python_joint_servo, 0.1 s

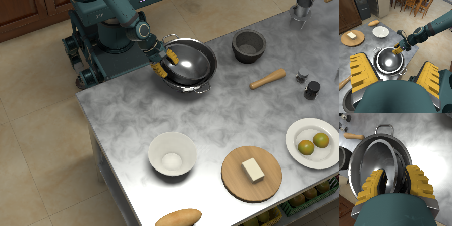R joints -14 38 -4 112 69 4 100, 598 -15 158, 47 41 -78, 38 -89 -25, 40. L joints -1 0 -9 116 50 48 80, 501 173 410, 47 -73 -50, -84 -55 1, 87. Torso joints 94. Camera 1580 -590 1695, -45 27 -85, 46 89 4
right.servo_j([-0.246, 0.666, -0.069, 1.950, 1.200, 0.071, 1.753])
right.gripper.move(0.040)
left.servo_j([-0.010, -0.007, -0.157, 2.029, 0.873, 0.845, 1.397])
left.gripper.move(0.087)
torso.move(0.094)

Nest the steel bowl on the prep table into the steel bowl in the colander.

right.servo_j([-0.276, 0.660, -0.101, 1.949, 1.195, 0.088, 1.770])
right.gripper.move(0.038)
